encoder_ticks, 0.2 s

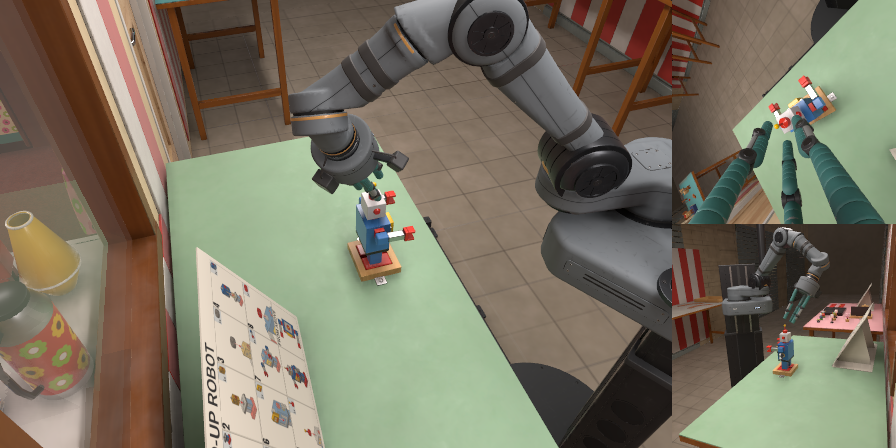R joints -54 9 34 96 -53 85 -28, 464 249 260, 12 -53 -84, -87 35 -35, 36. Torso joints 835. Base. Camera -5 807 881, 50 -50 -71, -72 -69 -3
1436,2145,2438,3135,1440,3017,1730,36,835,0,0,2048

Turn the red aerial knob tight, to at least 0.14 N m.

1478,2135,2399,3159,1506,2973,1536,36,835,0,0,2048
